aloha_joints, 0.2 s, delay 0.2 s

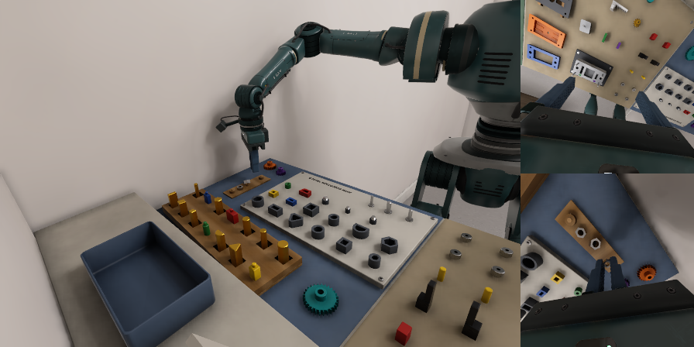R joints 14 100 -38 90 -81 66 -143, 328 -589 52, 0 -2 -100, -67 -74 1, 12. L joints 107 21 -90 74 -76 100 -126, 523 98 271, 0 0 -100, 0 -100 0, 110. Torso joints 411. Base. Camera 959 -111 420, -72 -53 -44, -56 83 -8
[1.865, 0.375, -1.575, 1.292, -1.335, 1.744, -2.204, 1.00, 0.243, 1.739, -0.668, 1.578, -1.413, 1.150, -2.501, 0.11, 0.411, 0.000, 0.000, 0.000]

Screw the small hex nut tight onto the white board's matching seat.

[1.865, 0.375, -1.575, 1.291, -1.335, 1.744, -2.205, 1.00, 0.258, 1.744, -0.529, 1.843, -1.493, 1.272, -2.499, 0.06, 0.411, 0.000, 0.000, 0.000]
